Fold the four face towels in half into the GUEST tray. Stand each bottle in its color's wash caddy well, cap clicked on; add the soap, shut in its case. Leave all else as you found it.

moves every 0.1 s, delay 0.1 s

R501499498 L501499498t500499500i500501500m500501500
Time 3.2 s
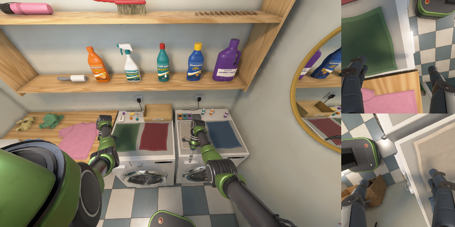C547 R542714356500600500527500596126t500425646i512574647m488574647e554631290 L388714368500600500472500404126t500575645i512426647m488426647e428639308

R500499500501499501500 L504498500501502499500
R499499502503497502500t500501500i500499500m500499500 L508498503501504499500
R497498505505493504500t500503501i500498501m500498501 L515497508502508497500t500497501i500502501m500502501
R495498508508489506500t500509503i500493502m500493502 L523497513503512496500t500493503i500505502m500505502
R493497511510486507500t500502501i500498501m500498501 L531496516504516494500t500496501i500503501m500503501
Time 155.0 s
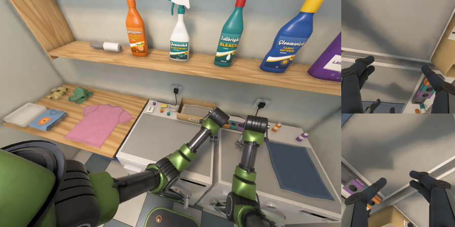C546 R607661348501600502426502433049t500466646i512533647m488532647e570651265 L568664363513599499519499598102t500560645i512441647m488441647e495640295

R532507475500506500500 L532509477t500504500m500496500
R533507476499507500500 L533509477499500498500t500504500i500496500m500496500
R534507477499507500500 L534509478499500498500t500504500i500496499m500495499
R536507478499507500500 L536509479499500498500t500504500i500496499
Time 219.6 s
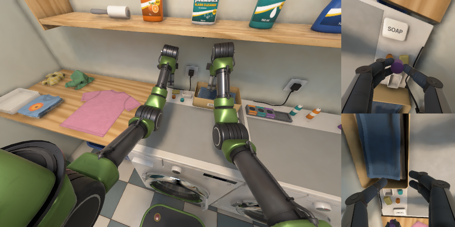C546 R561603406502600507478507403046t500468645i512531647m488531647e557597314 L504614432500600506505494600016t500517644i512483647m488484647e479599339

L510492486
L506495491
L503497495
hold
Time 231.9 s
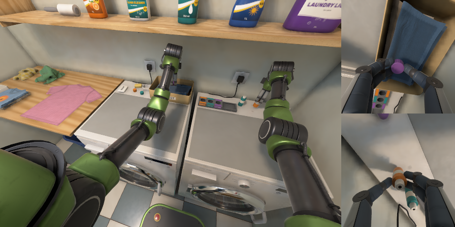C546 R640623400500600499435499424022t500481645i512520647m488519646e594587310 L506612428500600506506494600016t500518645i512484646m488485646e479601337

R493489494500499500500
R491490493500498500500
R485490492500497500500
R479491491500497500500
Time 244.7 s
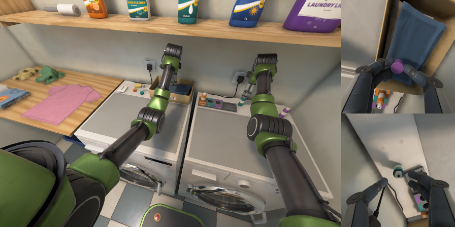C546 R619618408500600500446500416043t500469646i512529647m488529646e585586313 L506612428500600506506494600016t500518645i512484647m488485647e480601337

R500510498t500504499i500496499m500497500
R500510498t500501500i500499500m500499500
R500510498
R500510498
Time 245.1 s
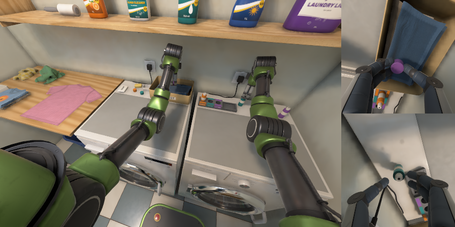C546 R620621408500600500446500416038t500472645i512527646m488528647e585588313 L506612428500600506506494600016t500518645i512484647m488485647e480601337

R500511498
R499511499
R499510499
R499509498
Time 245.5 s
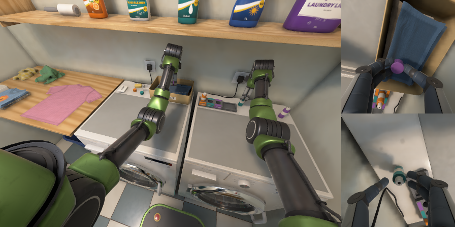C546 R620625408500600500446500416040t500471646i512528647m488528647e585590312 L506612428500600506506494600016t500518645i512484647m488485647e480601337

R499507498
R499505498
hold
hold
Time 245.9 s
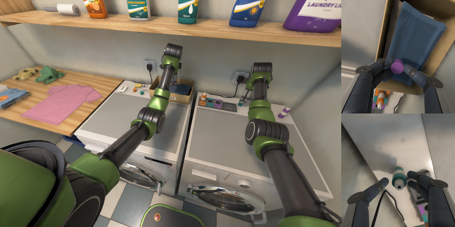C546 R620628408500600500446500416040t500471646i512528647m488528647e584591312 L506612428500600506506494600016t500518645i512484647m488485647e480601337

hold
Rt500505500i500495500m500495500
hold
Rt500505500i500495500m500495500
Rt500505500i500495500m500495500
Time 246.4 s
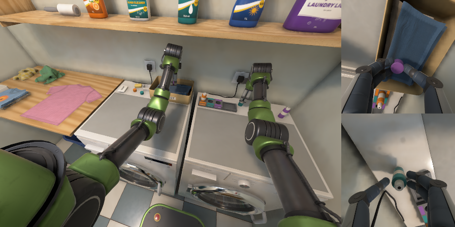C546 R620629408500600500446500416034t500474646i512525647m488525647e584591312 L506612428500600506506494600016t500518645i512484647m488485647e480601337

Rt500505500i500495500m500495500
Rt500505500i500495500m500495500
Rt500505500i500494500m500495500
Rt500502499i500498499m500499499
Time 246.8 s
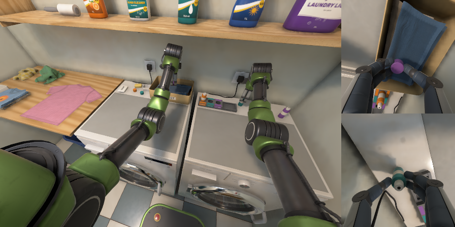C546 R620629408500600500446500416023t500479646i512520647m488519647e584591312 L506612428500600506506494600016t500518645i512484647m488485647e480601337

Rt500505498i500496498m500497499
Rt500508497i500494498m500495498
Rt500509497i500493498m500494498
Rt500509497m500493498
hold
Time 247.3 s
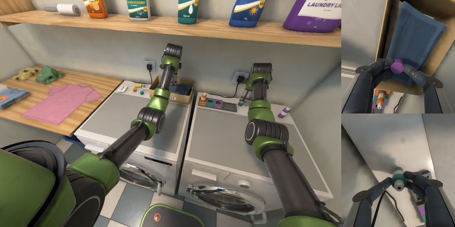C546 R620629408500600500446500416022t500480645i512520647m488520646e584591312 L506612428500600506506494600016t500518645i512484647m488485647e480601337

Ri500493498
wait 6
R499497498
R499496498
R499494498
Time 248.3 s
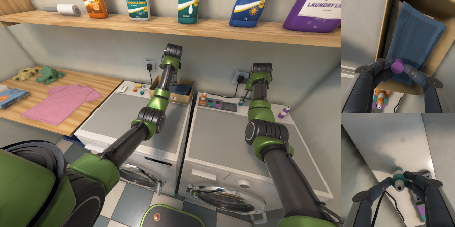C546 R620628408500600500446500416022t500481645i512520647m488519646e584591312 L506612428500600506506494600016t500518645i512484647m488485647e480601337

R499492499
R499490499
R499489498
R499489498
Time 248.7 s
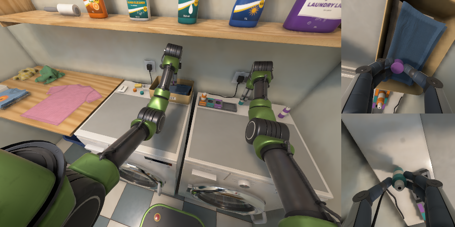C546 R620626408500600500446500416022t500481645i512520647m488519646e584590312 L506612428500600506506494600016t500518645i512484647m488485647e480601337

R499488498
R499488498
R499488498
R497488498
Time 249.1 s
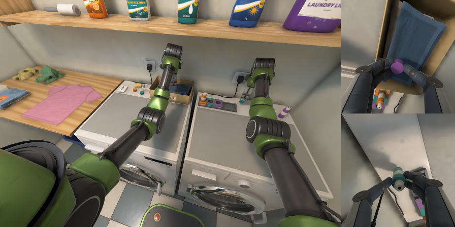C546 R619622408500600500446500416022t500481645i512520647m488519646e585588313 L506612428500600506506494600016t500518645i512484647m488485647e480601337

R493488498500499500500
R485488498
R477489498500498500500
R470492498500498500500
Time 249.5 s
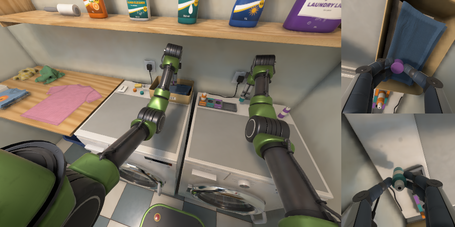C546 R617619408500600500446500416022t500481645i512520647m488519646e584588313 L506612428500600506506494600016t500518645i512484647m488485647e479601337

R467494498500497500500
R463497499499497500500
R461498499499497500500
R457499500499496501500
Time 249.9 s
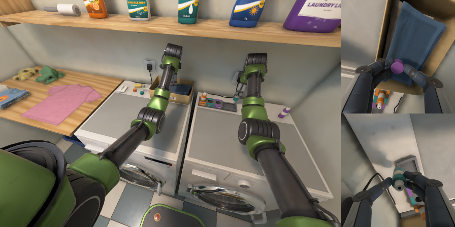C546 R605617408500600500449500414022t500481645i512520647m488519646e579592314 L506612428500600506506494600016t500518645i512484647m488485647e480601337

R455500500499496501500
R453499500499496501500
R453500500499496500500
R455500500499496500500
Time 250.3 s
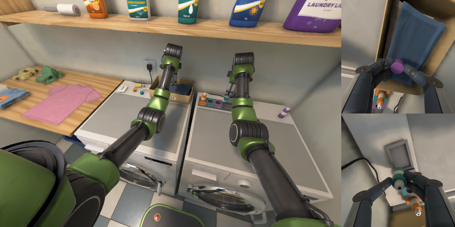C546 R590617408499600498453498412022t500481645i512520647m488519646e571594314 L506612428500600506506494600016t500518645i512484647m488485647e480601337

R457501501499496501500
R463500501500496501500
R469500501500497501500
R477501500500498500500
